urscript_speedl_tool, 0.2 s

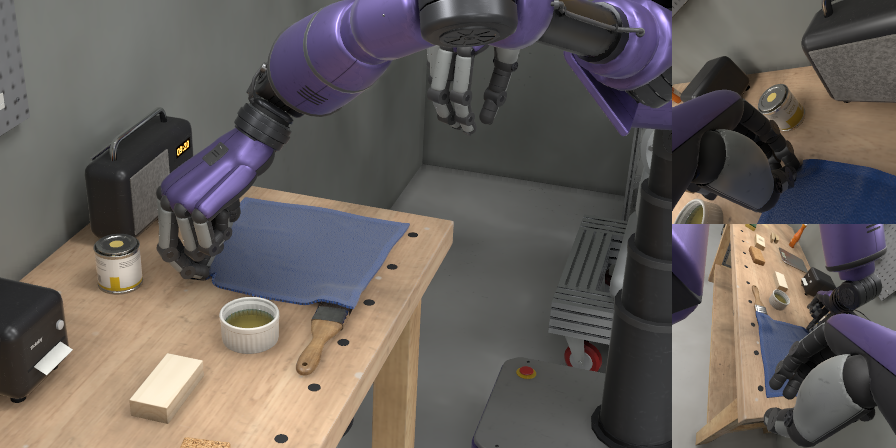R 246 733 1757, 0 100 0, -81 0 -59, 29, tips 26 54 218, 42 109 219, 11 109 220, -17 71 115, -38 68 104. L -216 916 1557, -1 100 0, 87 0 49, 0, tips 29 -83 210, 40 -98 217, 10 -92 214, -17 -72 102, -38 -71 93. Camera 940, 0 48 88, 100 0 0

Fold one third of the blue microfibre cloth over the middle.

speedl(in_tool([0.000, 0.000, 0.000, 0.00, 0.00, 0.00]), a=5) # right
rq_move(210) # right
set_thumb([0.000, 0.000, 0.000]) # right
set_index([0.000, 0.000, 0.000]) # right
set_middle([0.000, 0.000, 0.000]) # right
set_ring([0.000, 0.000, 0.000]) # right
set_little([0.000, 0.000, 0.000]) # right
speedl(in_tool([0.001, 0.009, 0.000, 0.00, 0.00, 0.00]), a=5) # left
rq_move(255) # left
set_thumb([-0.002, -0.005, 0.001]) # left
set_index([0.000, 0.009, 0.000]) # left
set_middle([-0.003, 0.011, -0.002]) # left
set_ring([0.001, -0.001, -0.005]) # left
set_little([-0.002, -0.002, -0.007]) # left
